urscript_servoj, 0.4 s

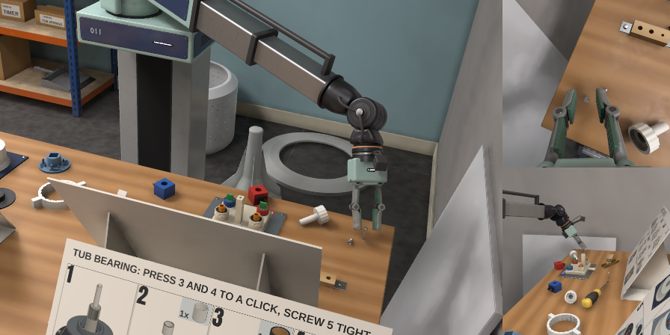R joints -63 80 177 190 -27 -55 -129, 543 773 42, 53 22 -82, 38 -92 0, 30. Torso joints 663. Base. Camera 1582 765 752, -83 -20 -51, -28 96 8
servoj([-1.0969, 1.3949, 0.177, 0.190, -0.4753, -0.9618, -2.2489])
rq_move(177)
set_torso([0.663])
set_base([0.000, 0.000, 0.0000])

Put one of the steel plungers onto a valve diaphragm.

servoj([-1.0970, 1.3833, 0.178, 0.190, -0.4792, -0.9513, -2.2424])
rq_move(238)
